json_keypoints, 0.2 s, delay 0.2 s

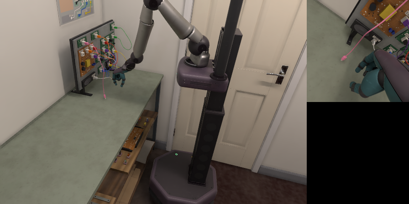R 520 10 970, 2 0 -100, 97 -25 2, 14, tips 15 26 124, 15 67 125, 7 43 74, -10 41 66, -21 39 59. Base. Camera 120 1258 1667, 11 -84 -53, -98 -17 7
{"arm": {"points": [517.5, 11.0, 1090.0, 503.3, 14.6, 969.7, 536.0, 6.3, 970.3], "thumb": [14.7, 26.2, 124.4], "index": [15.1, 66.8, 125.5], "middle": [6.6, 43.0, 74.3], "ring": [-9.8, 40.5, 65.8], "little": [-21.1, 39.3, 59.4]}, "base": [0.0, 0.0, 0.000]}

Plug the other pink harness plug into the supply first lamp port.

{"arm": {"points": [522.0, -21.5, 1065.9, 519.1, 14.2, 950.1, 548.7, -2.1, 949.3], "thumb": [14.5, 26.4, 124.4], "index": [15.0, 66.5, 125.4], "middle": [6.6, 43.2, 74.1], "ring": [-9.9, 40.7, 65.1], "little": [-20.8, 39.4, 59.4]}}
